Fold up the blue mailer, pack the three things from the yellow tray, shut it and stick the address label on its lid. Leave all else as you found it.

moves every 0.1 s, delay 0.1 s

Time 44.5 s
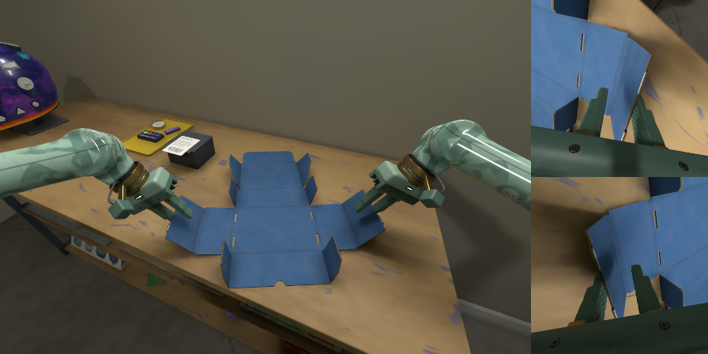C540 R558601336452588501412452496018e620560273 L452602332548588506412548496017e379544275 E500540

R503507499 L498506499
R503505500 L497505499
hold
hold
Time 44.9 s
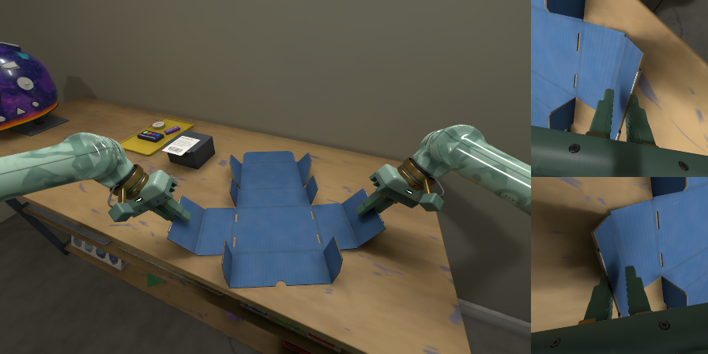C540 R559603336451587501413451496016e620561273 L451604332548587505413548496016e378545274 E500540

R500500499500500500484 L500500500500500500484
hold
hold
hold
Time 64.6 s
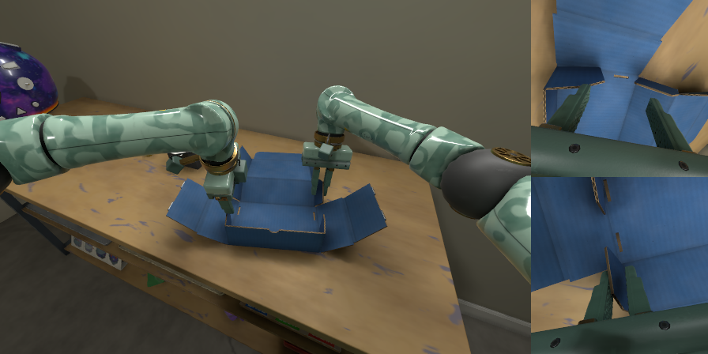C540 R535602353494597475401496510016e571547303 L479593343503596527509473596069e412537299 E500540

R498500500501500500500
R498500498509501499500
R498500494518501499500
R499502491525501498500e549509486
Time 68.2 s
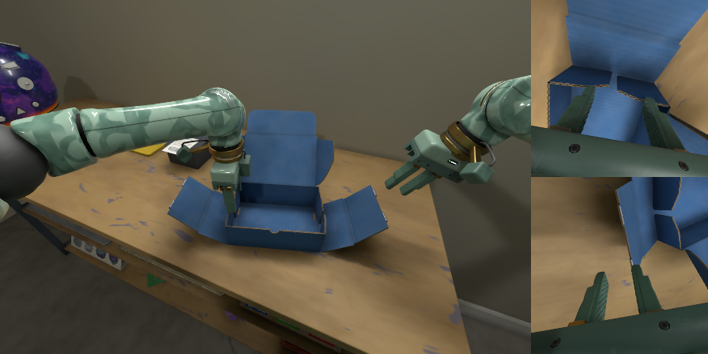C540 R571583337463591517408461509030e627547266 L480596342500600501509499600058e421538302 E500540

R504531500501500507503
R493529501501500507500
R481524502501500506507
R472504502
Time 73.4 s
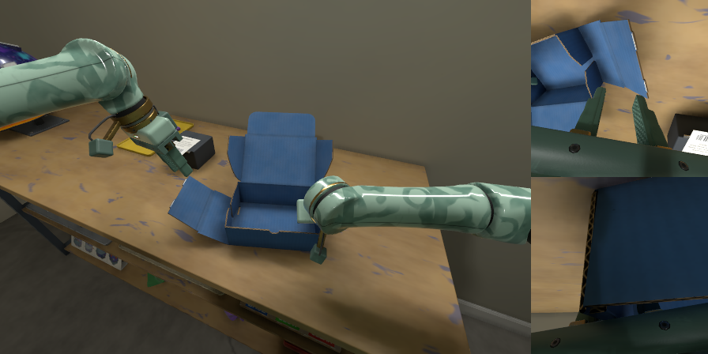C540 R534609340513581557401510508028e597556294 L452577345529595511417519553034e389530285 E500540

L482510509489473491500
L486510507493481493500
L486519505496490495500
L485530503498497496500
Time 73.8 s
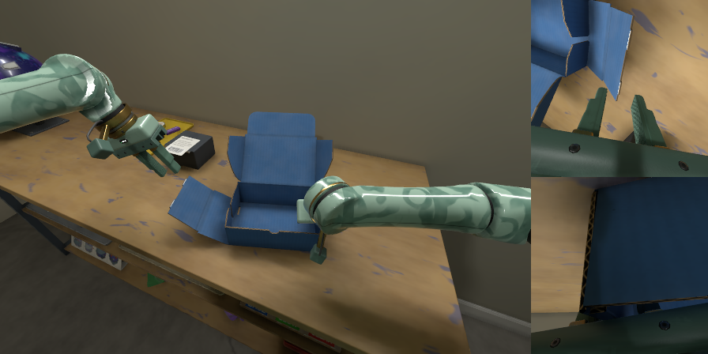C540 R534609340513581557401510508028e597556294 L443581349538592511408537511031e385533282 E500540

L488536503500500495500
L495537502500500494500
L509533500500500493500e500516500
L523524498500500494509
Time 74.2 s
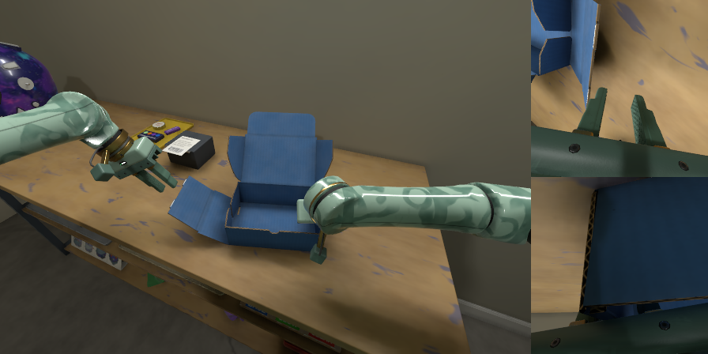C540 R534609340513581557401510508028e597556294 L439595350545589510411545508031e383541280 E500540

L532503497500500496500
L535484497500500499522
L541476496500500500500
L546479495501500500513
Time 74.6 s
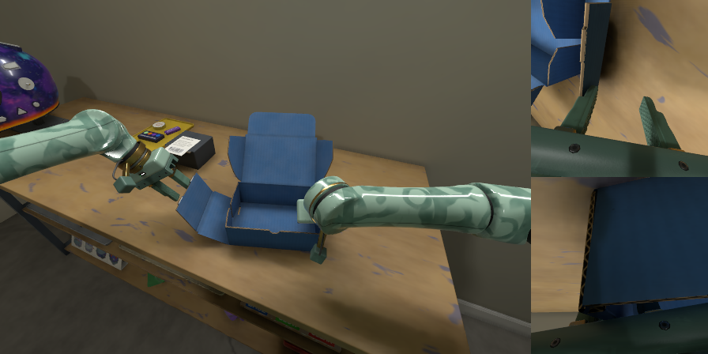C540 R535609340513581557401510508028e597556294 L450597349551586510414550508055e385543282 E500540

L543485496503499500500
L540494496504498499510
L537503496504497499500
L535509497505497500500e515497511
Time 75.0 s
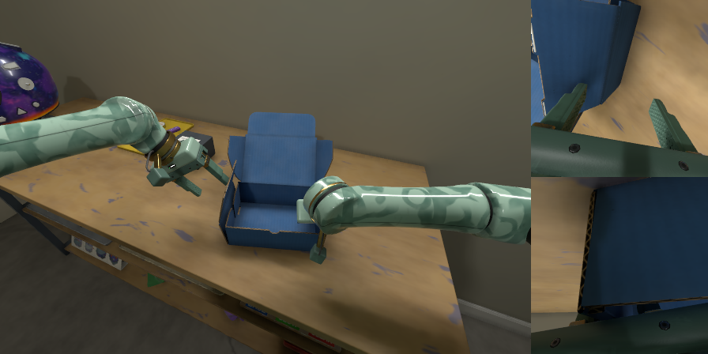C540 R534609340513581557401510508028e597556294 L469591347551585514414550508078e391539288 E500540

L533513497507496501500
L529514497508496504479
L517518497511496512500
L506520499514496520473
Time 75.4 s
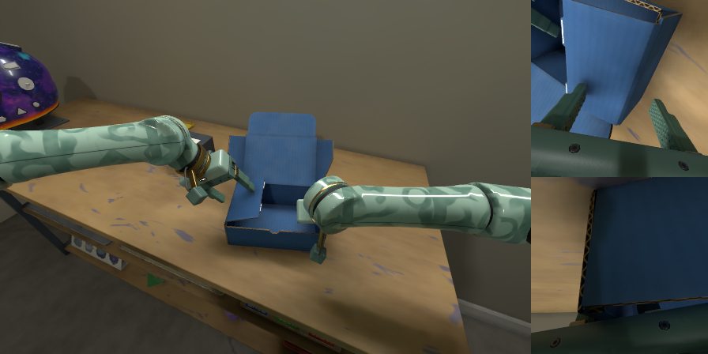C540 R535609340513581557401510508028e597556294 L483596346547584526412547508077e398538292 E500540

L499519500515496525500
L498520501515497525490
L494517502515498523493
L493515501513499519490
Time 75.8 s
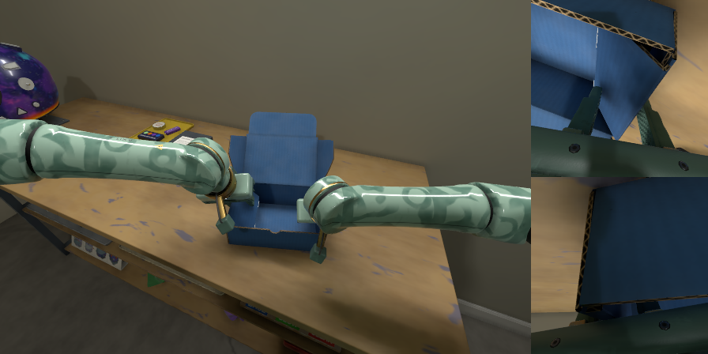C540 R535609340513581557401510508028e597556294 L484603345516587547401513510041e411532298 E500540

L489509502509500514489
L487505502505500510479
L488503502502499507500
L490501503500499504483
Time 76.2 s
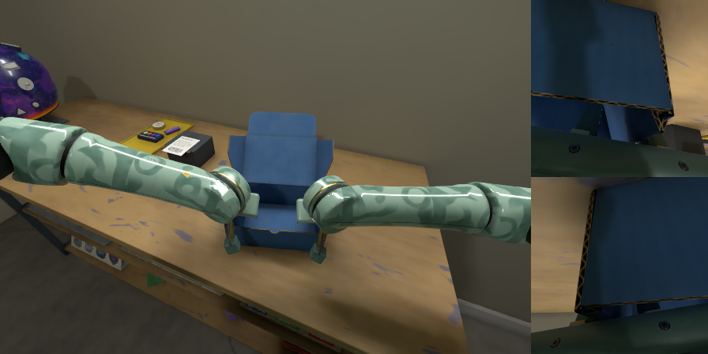C540 R534609340513581557401510509028e596556294 L481607345498580560401490510026e418531301 E500540

hold
R501504501502500500500 L497501502500500500500
R500494499501500504500 L497503502500499497500
R498480497499501507505 L498504502500499495500
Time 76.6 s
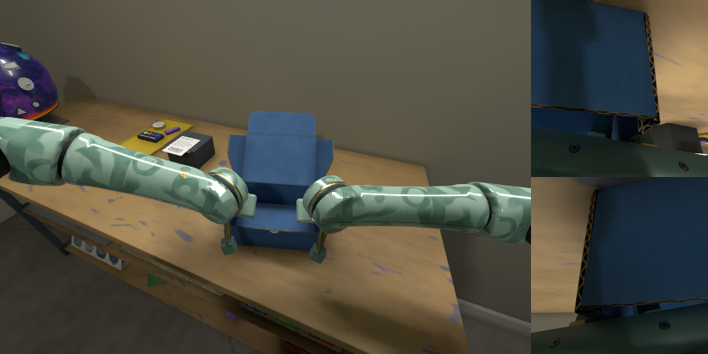C540 R534609340513581557401510509028e596556294 L479607346498581559401490510013e417531300 E500540

R497462492496501507500 L499505501500500494495
R501453486491500505506 L499508501500500495500
R518459485487500504500 L499513500
R537471487486500503504 L499517500
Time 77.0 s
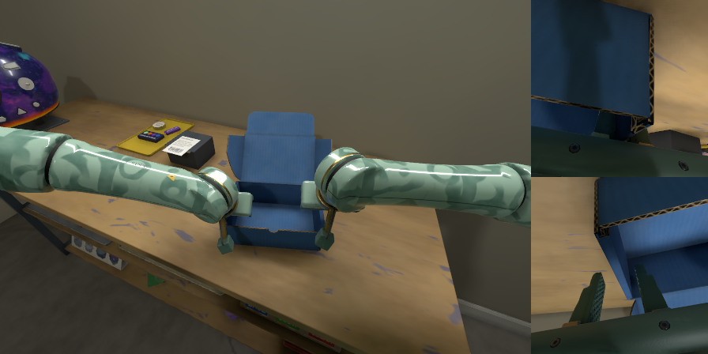C540 R534595337506586551400501509038e601547293 L479608346505581559400500510009e412534299 E500540

R550481489486500502500 L500519500499500500500
R555486490486500501503 L499520500
R555488491487500501500
R554488492487500501505 L499517501
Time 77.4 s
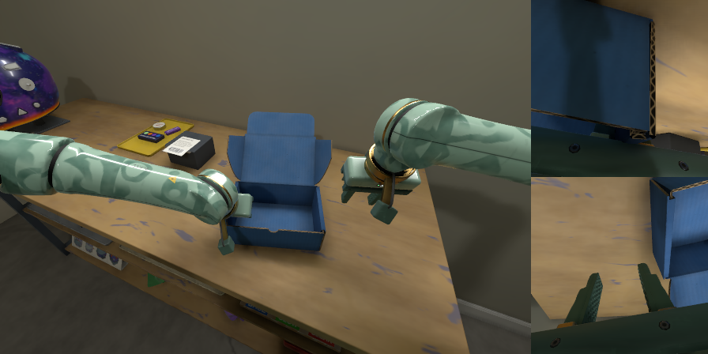C540 R553585331503594533400500509045e615540282 L479609346505581558400500509010e413535300 E500540

R545491494489500501500
R533493496492500501500
R518497498
hold
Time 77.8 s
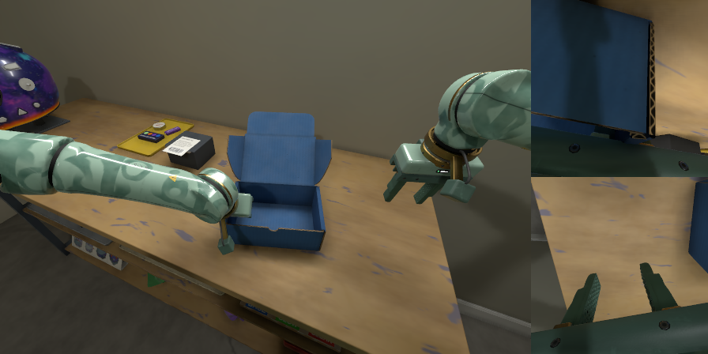C540 R572581328501598519400499509050e624538271 L479609346505582557400500509009e413535300 E500540

hold
R500500502
hold
hold
R500501503
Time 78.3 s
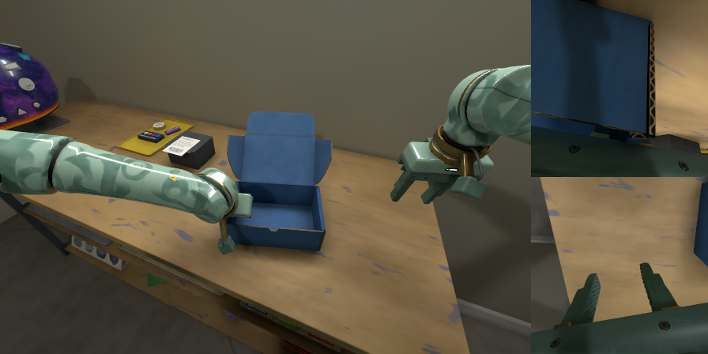C540 R573580328501598518400500509050e625538271 L479609346505582557400500509009e413535300 E500540

hold
R500501503
hold
hold
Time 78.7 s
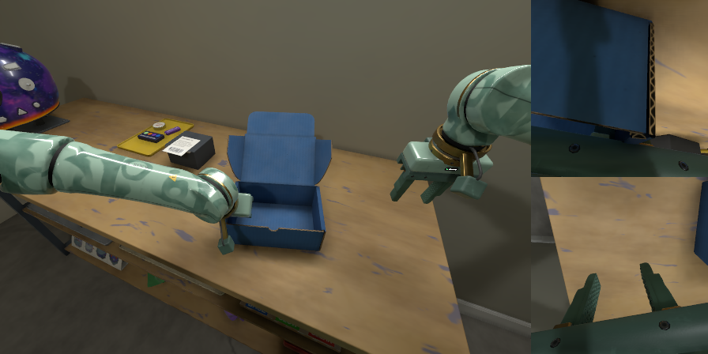C540 R574581328501598518400500509050e625538271 L479609346505582557400500509009e413535300 E500540

hold
L497517503502500502500
L495516504502500505519
L494517505503500507500
L494517505504500507500
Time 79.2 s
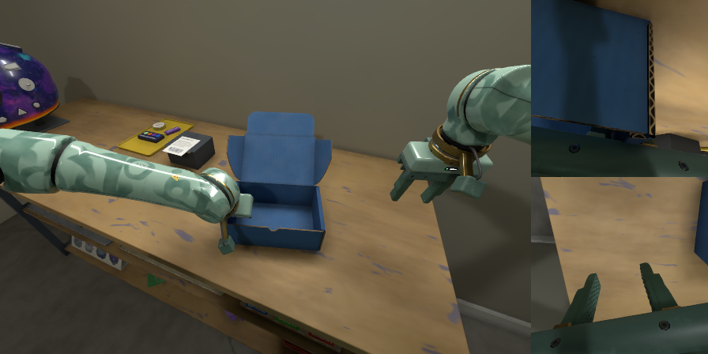C540 R574581328501598518400500509050e625538271 L479610346502582557401496509028e414534300 E500540

hold
L496515505
L498510505503500497500
L500504505503500494500
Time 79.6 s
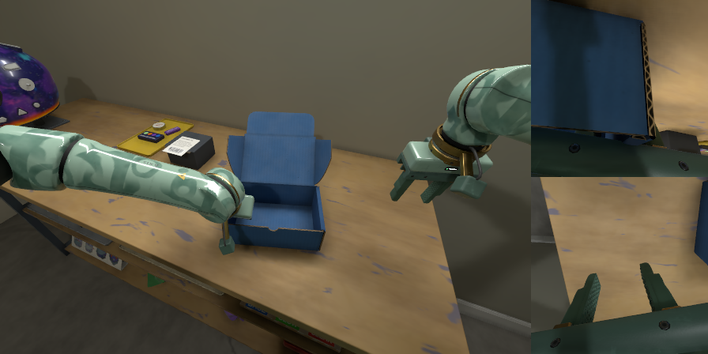C540 R574581328501598518400500509050e625538271 L478610346498582557401491510028e416534301 E500540

L501498505504500493500
L501494504504500495480e492498497
L500494502503500497500
hold
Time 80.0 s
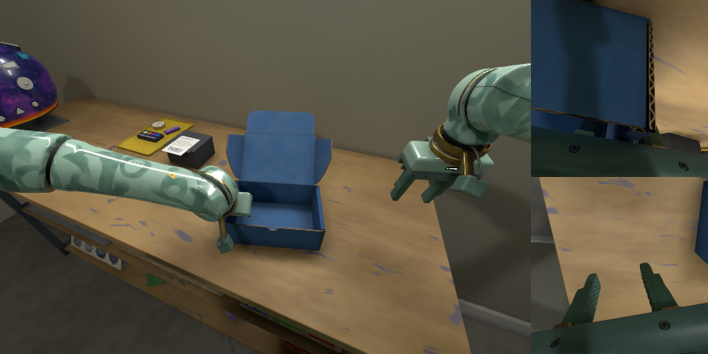C540 R574580328501598518400500509050e625538270 L479608346505582557400499509020e412533298 E500540

L500499500501500499497
hold
L500500500500500500500
L501500499500500500505
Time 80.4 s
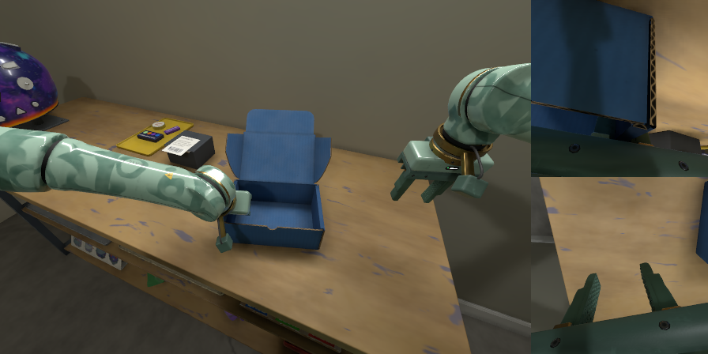C540 R574580328501598518400500509050e625538270 L479608346506581559400500509009e412533298 E500540

hold
hold
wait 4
L499499499
L499499498
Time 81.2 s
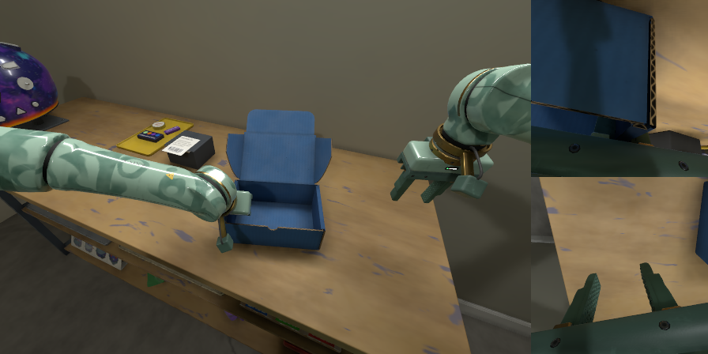C540 R574581328501598518400500509050e625538270 L479608346505581559400500509009e412533298 E500540

hold
hold
hold
L503491498
L507482495500499500500
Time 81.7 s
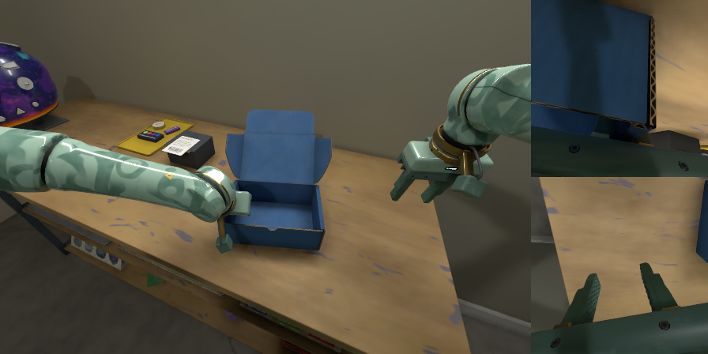C540 R574581328501598518400500509050e625538270 L479608346505581559400500509009e412533298 E500540

L515485490500497500500
L522492485500496500500
L524497483500496500500
L522497485500496500500
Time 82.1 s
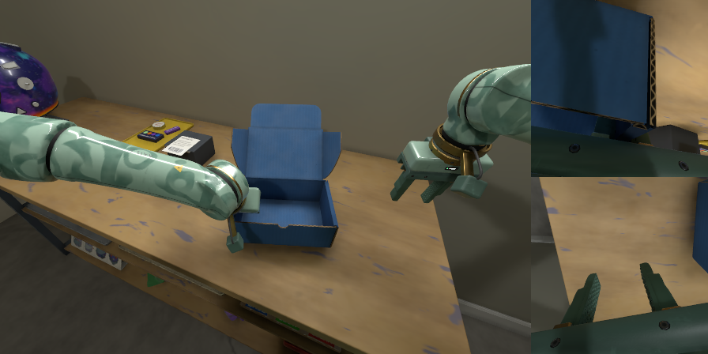C540 R574581328501598518400500509050e625538270 L485602342503581559400500506009e418529300 E500540

L514498491
hold
L500500499500500499500
hold
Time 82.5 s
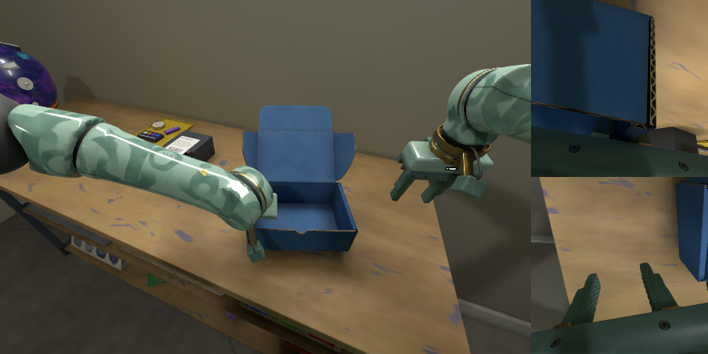C540 R574581328501598518400500509050e625538270 L491601338501581559400499502009e425528301 E500540

hold
L500499500
B500504498
B501510493
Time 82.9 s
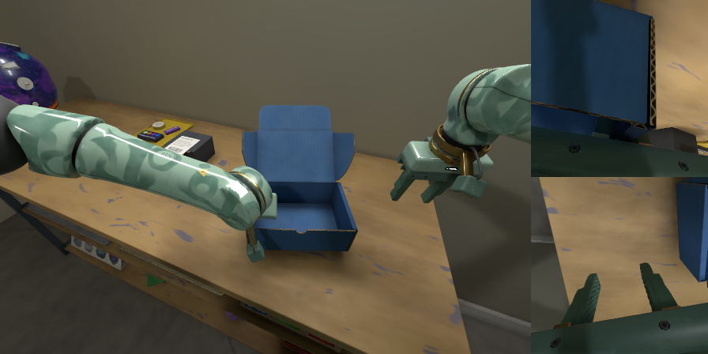C540 R574581328501598518400500509050e625538270 L491602338501581559400500502009e425528301 E500540

B502517488
B503524483
B504531478
B505538474
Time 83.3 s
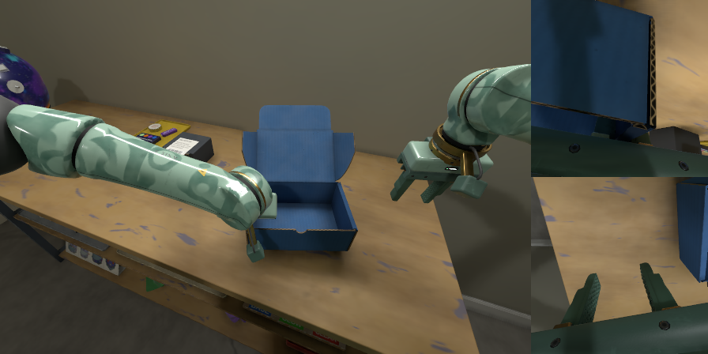C540 R574581328501598518400500509050e626538271 L491602338501581559400500502009e425528300 E500540

B506544470
B507549466
B508553463
B509558459
